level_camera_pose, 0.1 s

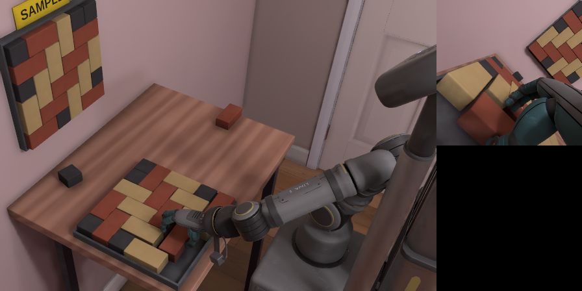R -30 901 717, -30 94 16, -83 -34 45, 51, tips 13 7 105, 18 71 105, 4 70 105. Base. Camera 940, 5 66 75, 100 -7 0
R493725429470594516417466545051t500500500i500500500m500500500 B500500500

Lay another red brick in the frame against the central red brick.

R490725431470594516417466545050t500501500i500501500
